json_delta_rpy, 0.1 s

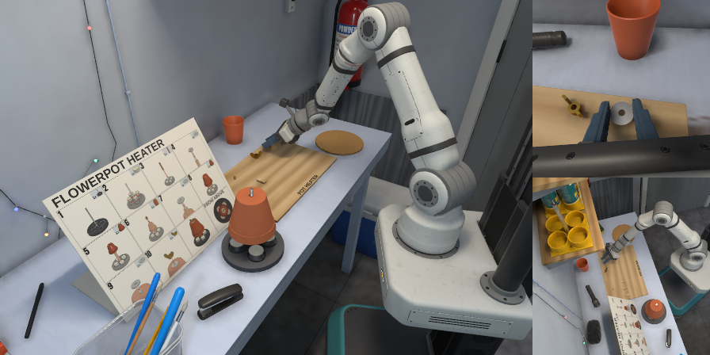R 531 -393 837, 75 -16 -64, -21 -98 0, 28. Camera 366 763 1500, 12 -81 -57, -99 -15 0

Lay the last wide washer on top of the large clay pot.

{"arm": {"position": {"x": -3.7, "y": 15.9, "z": 15.2}, "rotation": {"roll": -0.1, "pitch": 0.0, "yaw": 1.0}, "grip": 0.18}}
